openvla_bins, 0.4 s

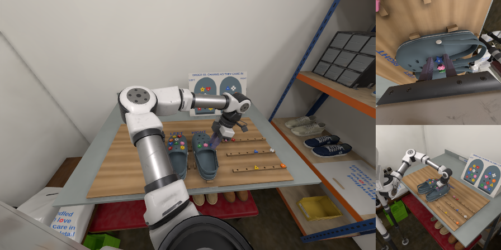R 119 89 598, -35 78 52, 12 59 -80, 26. Base. Camera 570, 0 -75 -66

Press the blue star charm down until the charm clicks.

130 123 125 128 128 128 60 128 128 128
